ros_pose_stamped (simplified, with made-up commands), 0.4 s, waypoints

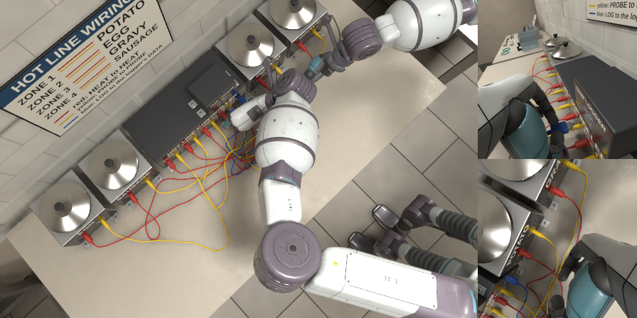R 744 38 165, 21 87 -45, 5 -46 -88, 14, tips 24 34 133, 26 83 135, 9 54 93. L 817 225 149, 36 1 -93, -7 -100 -3, 4, tips 26 -41 133, 27 -74 136, 9 -56 77. Base. Camera 571 450 1260, 13 -12 -98, -73 -68 -2
right_pose: {position: {x: 0.7435, y: 0.0382, z: 0.1648}, orientation: {x: -0.849, y: 0.034, z: -0.102, w: 0.517}}
right_gripper: {position: 0.0140}
right_thumb: {thumb_x: 0.0242, thumb_y: 0.0339, thumb_z: 0.1334}
right_index: {index_x: 0.0256, index_y: 0.0826, index_z: 0.1354}
right_middle: {middle_x: 0.0086, middle_y: 0.0539, middle_z: 0.0925}
left_pose: {position: {x: 0.8172, y: 0.2246, z: 0.1488}, orientation: {x: -0.983, y: 0.038, z: -0.182, w: 0.010}}
left_gripper: {position: 0.0037}
left_thumb: {thumb_x: 0.0261, thumb_y: -0.0408, thumb_z: 0.1326}
left_index: {index_x: 0.0266, index_y: -0.0738, index_z: 0.1360}
left_middle: {middle_x: 0.0089, middle_y: -0.0560, middle_z: 0.0775}
base: {forward: 0.0000, left: 0.0000, turn_left: 0.000}

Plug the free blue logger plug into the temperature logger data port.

right_pose: {position: {x: 0.7436, y: 0.0383, z: 0.1646}, orientation: {x: -0.850, y: 0.034, z: -0.102, w: 0.517}}
right_gripper: {position: 0.0139}
right_thumb: {thumb_x: 0.0241, thumb_y: 0.0340, thumb_z: 0.1335}
right_index: {index_x: 0.0255, index_y: 0.0825, index_z: 0.1354}
right_middle: {middle_x: 0.0086, middle_y: 0.0540, middle_z: 0.0922}
left_pose: {position: {x: 0.8384, y: 0.2251, z: 0.1433}, orientation: {x: -0.981, y: 0.045, z: -0.190, w: 0.009}}
left_gripper: {position: 0.0000}
left_thumb: {thumb_x: 0.0272, thumb_y: -0.0508, thumb_z: 0.1286}
left_index: {index_x: 0.0286, index_y: -0.0648, index_z: 0.1320}
left_middle: {middle_x: 0.0089, middle_y: -0.0560, middle_z: 0.0785}
